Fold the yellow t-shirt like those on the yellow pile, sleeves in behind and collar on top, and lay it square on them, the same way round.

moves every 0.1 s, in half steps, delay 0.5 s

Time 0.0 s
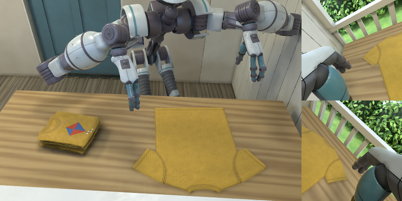C538 R484673479500600500531500405119t521486652i530630654m506630655e384680536 L611664515500600499470500596119t522514652i530370654m506370654e690651606

hold
B500498498
B499492492
B498483485
B496476478
B495470473
B495467471
B496467471
B496470473
B496475476
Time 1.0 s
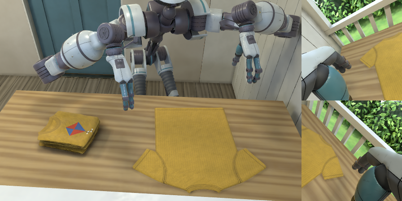C538 R476672479500600500528500404119t521486652i530630654m506630655e379680538 L603664511499600499473500596119t522514652i530370654m506370654e686651602

B497481482
B498489489
hold
hold
hold
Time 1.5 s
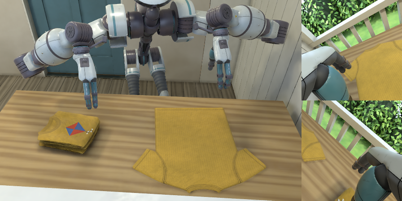C538 R441673482501600500518500402119t521486652i530630654m506630655e352680551 L571664501500600500483500599119t522514652i530370654m506370654e664651583

hold
hold
hold
hold
hold
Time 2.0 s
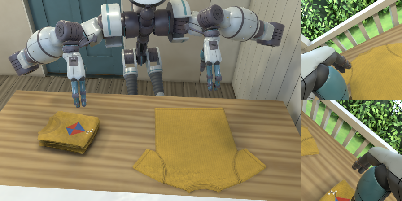C538 R433673483500600500515500401119t521486652i530630654m506630655e343680556 L564664499500600500486500599119t522514652i530370654m506370654e656651577

hold
R502500499
R506502499501500497500
R513504499502498495500
R519506498504496489500e502500499
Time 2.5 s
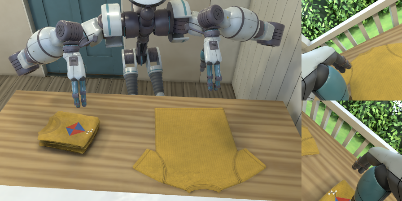C538 R433673483500600500515500401119t521486652i530630654m506630655e343680556 L564664499500600500486500599119t522514652i530370654m506370654e656651577

R527506497505496487500e498498501
R534506498506496484500e501498497
R543508498508494479500e503502497
R549510498511494475500e503506497
R555506500511494471500e505506496
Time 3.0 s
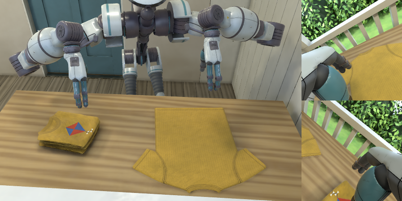C538 R435673483503600501516501401119t521486652i530630654m506630655e344680556 L564664499500600499486500599119t522514652i530370654m506370654e656651577

R559504500514494468500e505506496
R566502501517494464500e504506494
R571496502520496461500e504506494
R573492503523498457500e506506493
R572484501525498452500e507508495
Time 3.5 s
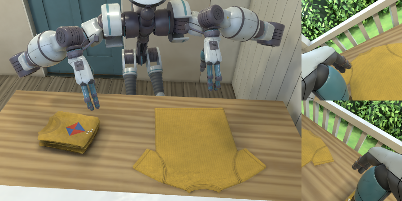C538 R446675483520598510521505402119t521486652i530630654m506630655e344680554 L564664499500600499486500599119t522514652i530370654m506370654e656651577

R574476500528500450500e506508493
R572468494533504446500e508508492
R569462489537506444500e506510493
R562456481540508443500e508510492
R556448473544512441500e510510489
